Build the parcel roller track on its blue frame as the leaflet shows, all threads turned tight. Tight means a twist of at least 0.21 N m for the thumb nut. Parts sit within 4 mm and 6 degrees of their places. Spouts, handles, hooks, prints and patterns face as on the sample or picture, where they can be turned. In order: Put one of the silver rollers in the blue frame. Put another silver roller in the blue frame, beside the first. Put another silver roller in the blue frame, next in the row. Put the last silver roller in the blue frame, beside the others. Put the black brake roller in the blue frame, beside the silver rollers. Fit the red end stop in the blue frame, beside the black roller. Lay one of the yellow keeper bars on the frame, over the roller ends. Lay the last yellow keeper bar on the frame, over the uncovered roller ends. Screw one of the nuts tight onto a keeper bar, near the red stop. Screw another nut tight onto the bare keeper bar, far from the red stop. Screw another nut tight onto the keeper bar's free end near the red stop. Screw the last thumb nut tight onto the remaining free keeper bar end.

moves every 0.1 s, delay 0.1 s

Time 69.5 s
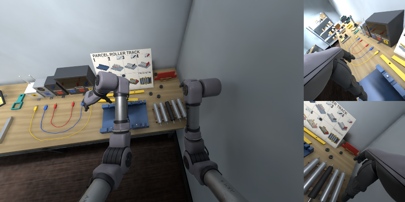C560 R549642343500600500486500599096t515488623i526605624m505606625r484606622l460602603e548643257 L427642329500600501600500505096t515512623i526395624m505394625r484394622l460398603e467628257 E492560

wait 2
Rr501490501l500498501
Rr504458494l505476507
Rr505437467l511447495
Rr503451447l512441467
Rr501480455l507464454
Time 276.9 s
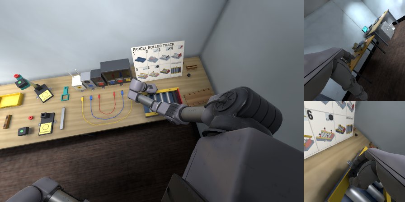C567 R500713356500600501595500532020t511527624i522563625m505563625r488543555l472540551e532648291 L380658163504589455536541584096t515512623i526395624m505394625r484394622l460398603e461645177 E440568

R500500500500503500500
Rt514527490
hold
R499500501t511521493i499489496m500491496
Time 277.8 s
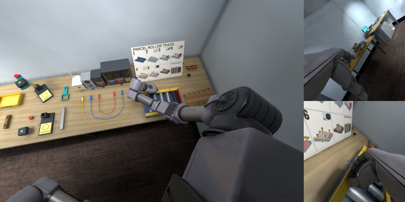C567 R500713356500600501596499529024t510525624i522564625m505565625r488543555l472540551e531647292 L380658163504589455536541584096t515512623i526395624m505394625r484394622l460398603e461645177 E440568

Rt501498500i500503500m500502500
Rt502495500i501506500m500506500r500499503l500499502
Rt503496500i501506500m500506500r500497506l501498505
Rt503499500i500503500m500503500r500497507l501498506
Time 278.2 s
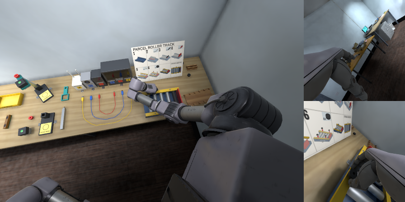C567 R500713356500600501596500529032t512522624i522569625m505569625r488542557l472539552e531647292 L380658163504589455536541584096t515512623i526395624m505394625r484394622l460398603e461645177 E440568

R500498500t502501500r500499506l500499505
R500490500500499500500t501502500r500500504l500500504
R503482501500497501500r500500503
R518482510500490501500
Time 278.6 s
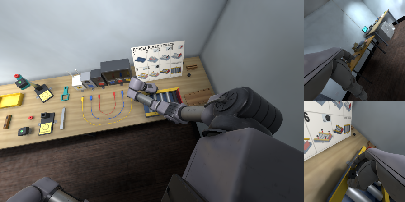C567 R500710356500600501596500530034t515522624i523571625m505571625r489540565l473538559e532647292 L380658163504589455536541584096t515512623i526395624m505394625r484394622l460398603e461645177 E440568

R535488519500484500500
R547494526500483499500
R549497528500485500500
R549499529500486500500
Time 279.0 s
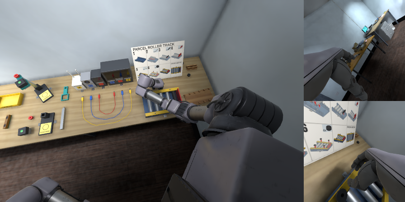C567 R514706364500600500587500548033t515523624i523571625m505571625r489540566l473538559e547650293 L380658163504589455536541584096t515512623i526395624m505394625r484394622l460398603e460645177 E440568

R549500528500487500500
R550501528500487500500
R550500528500486500500
R548500528500486500500
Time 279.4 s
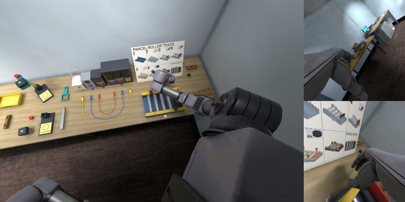C567 R535706376500600500576500565033t515523624i523571625m505571625r489540566l473538559e570647300 L380658163504589455536541584096t515512623i526395624m505394625r484394622l460398603e460645177 E440568

R549500528500487500500
R550500528500487500500
R549500527500487500500
R549500528500487500500
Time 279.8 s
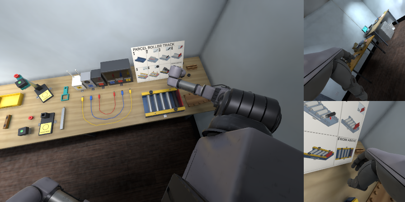C567 R555706388500600500562500578033t515523624i523571625m505571625r489540566l473538559e591635309 L380658163504589455536541584096t515512623i526395624m505394625r484394622l460398603e460645177 E440568

R550500528500487500500
R550502529501487501500
R547507527501487501500
R541518524500488500500
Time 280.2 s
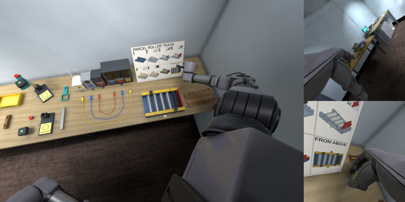C567 R576707399499600500546501589033t515523624i523571625m505571625r489540566l473538559e605620316 L380658163504589455536541584096t515512623i526395624m505394625r484394622l460398603e460645177 E440568

R534528519500491500500
R519529510501495500500
R508525503
R501516500500499500500
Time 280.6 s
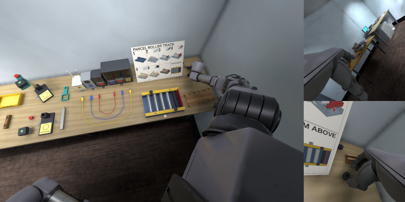C567 R588716406499600500535501594033t515523624i523571625m505571625r489540566l473538559e600624316 L380658163504589455536541584096t515512623i526395624m505394625r484394622l460398603e461645177 E440568

R499509499
hold
hold
R500500500
hold
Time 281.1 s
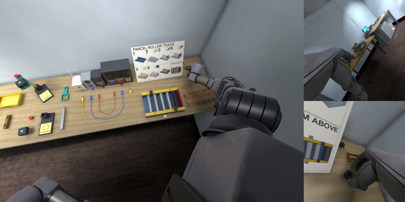C567 R588720406499600499535501594033t515523624i523571625m505571625r489540566l473538559e596628315 L380658163504589455536541584096t515512623i526395624m505394625r484394622l460398603e461645177 E440568

hold
R500508503501500499500t500497500i500502500m500503500
R500517505
R499521502i500502500m500502500
R499518501
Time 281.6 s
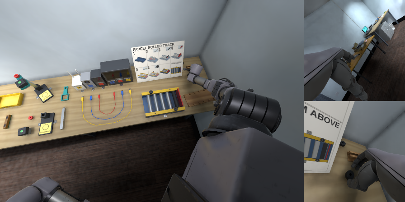C567 R588724407500600500535500594038t515520624i523573625m505573625r489540566l473538559e591631316 L380658163504589455536541584096t515512623i526395624m505394625r484394622l460398603e461645177 E440568

R500511500
R499505500
hold
hold
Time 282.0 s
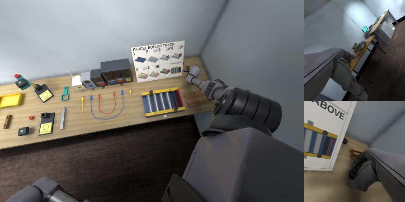C567 R588728407500600500535500594038t515520624i523573625m505574625r489540566l473538559e583634317 L380658163504589455536541584096t515512623i526395624m505394625r484394622l460398603e461645177 E440568

Rt500501500i500498500m500498500
Rt500505500i500495500m500495500
Rm500495500
Ri500495500m500495500
Rt500503500i500495500m500495500
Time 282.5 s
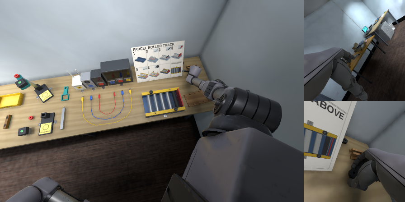C567 R588728407500600500535500594030t515524624i522569625m505569625r489540566l473538559e583634317 L380658163504589455536541584096t515512623i526395624m505394625r484394622l460398603e461645177 E440568

Rt500503500i500495500m500495500
Rt500503500i499495500m500495500
Rt501500500i500499500m500499500
Rt501506499i500498499m500498499r500500499l500500499
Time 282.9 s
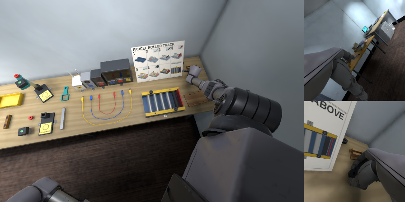C567 R588728407500600500535500594024t515525624i522564626m505564626r489540566l473538559e583634317 L380658163504589455536541584096t515512623i526395624m505394625r484394622l460398603e461645177 E440568

Rt501512497i500495498m500496497r500500497l500500497
R500498500t501515496i500493498m500494497
R501490500500499500500r500500497l500500498
R501479501500497500500i499493498m500493498r500500497l500500498
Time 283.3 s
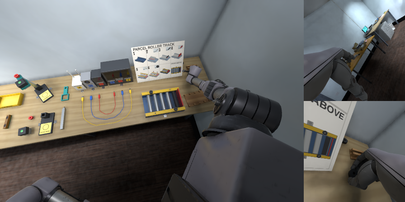C567 R588728407500600500535500594022t515527624i522564625m505564625r489540563l473538557e583634317 L380658163504589455536541584096t515512623i526395624m505394625r484394622l460398603e461645177 E440568

R502465501500491500500l500500498
R499454499500484500500r500500497l500500498
R493450493500478500500
R483452486500475500500r500501497l500501498
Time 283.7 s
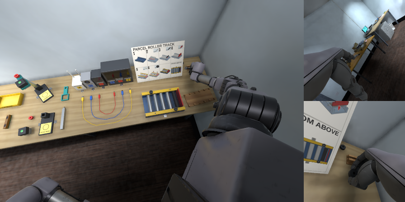C567 R588715408500600501523499597022t515527624i522564625m505564625r489540560l473538554e602623316 L380658163504589455536541584096t515512623i526395624m505394625r484394622l460398603e461645177 E440568

R471465475499475501500
R463480467498477501500
R459492462498479501500r500501499l500501498
R459498462499481501500
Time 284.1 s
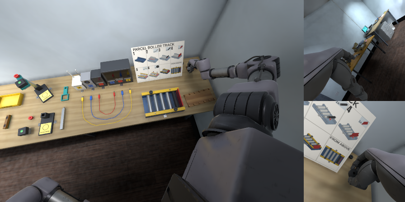C567 R577700398501600501489499599022t515527624i522564625m505564625r488541557l473539553e615596324 L380658163504589455536541584096t515512623i526395624m505394625r484394622l460398603e460645177 E440568

R459500462499482501500
R458500462499481500500t500513497r500501499l500501500
R458500462500481500500
R458501463500482501500
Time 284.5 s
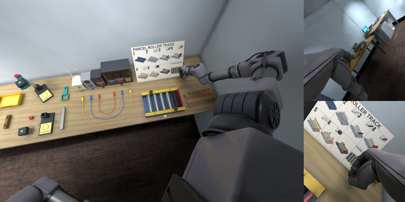C567 R561699382501600500463500593022t515527624i522564625m505564625r488542556l472540551e616594324 L380658163504589455536541584096t515512623i526395624m505394625r484394622l460398603e461645177 E440568

R460503464499483501500
R462506466499484500500
R473509476500488500500
R483511485500492500500
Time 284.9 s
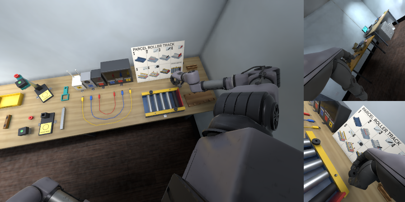C567 R544700367500600500441500581022t514527624i522563625m505564625r488543556l472540551e618607314 L380658163504589455536541584096t515512623i526395624m505394625r484394622l460398603e461645177 E440568

R493508493500496500500
R497504497500498500500
hold
hold
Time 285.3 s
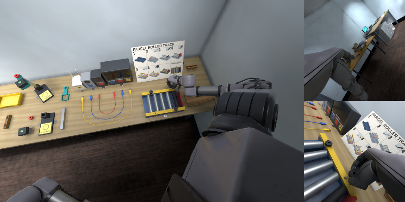C567 R539703363500600500435500576022t514527624i522563625m505564625r488543556l472540551e616616307 L380658163504589455536541584096t515512623i526395624m505394625r484394622l460398603e461645177 E440568

R500500501
hold
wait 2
R500507499t502513497
R500514498
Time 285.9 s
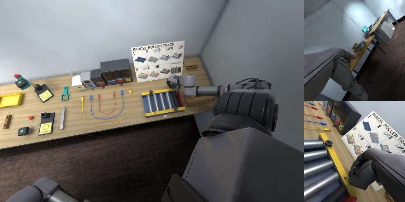C567 R539704363500600500435500576022t514527624i522563625m505564625r488543556l472540551e616616307 L380658163504589455536541584096t515512623i526395624m505394625r484394622l460398603e461645177 E440568

R500518497
R500517499
R500513500
R500509500
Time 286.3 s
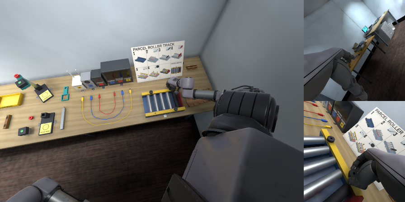C567 R539711363500600500435500576022t514527624i522563625m505564625r488543556l472540551e613623301 L380658163504589455536541584096t515512623i526395624m505394625r484394622l460398603e461645177 E440568

hold
hold
hold
R500501500500502500500
R500501500500505500500
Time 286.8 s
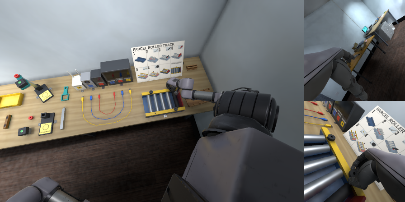C567 R539712363500600500435500576021t515527624i522563625m505564625r488543556l472540551e612625300 L380658163504589455536541584096t515512623i526395624m505394625r484394622l460398603e461645177 E440568

R500501500500508500500t502512497i500495499
R500501500500512500500i500496499
R500501500500521500500t502511497m500494498
R500501500500531500500t501511497
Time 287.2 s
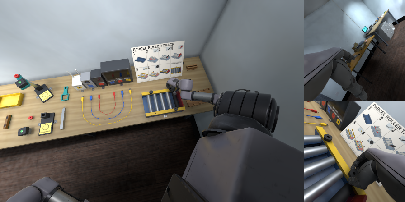C567 R539712363500600500444500583021t515527624i522563625m505564625r488543556l472540551e611627298 L380658163504589455536541584096t515512623i526395624m505394625r484394622l460398603e461645177 E440568

R499501500500543500500
R500501500500552500500
R500501500500556500500
R500501500500557499500
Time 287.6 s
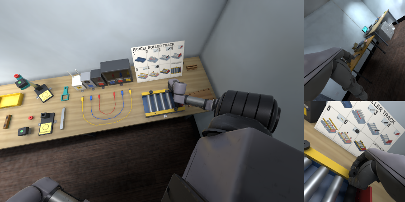C567 R539712363499600500497500600021t514527624i522563625m505564625r488543556l472540551e602637291 L380658163504589455536541584096t515512623i526395624m505394625r484394622l460398603e461645177 E440568

R500501500500556499500
R500501500500557499500
R500501499499556499500
R499501499499555499500
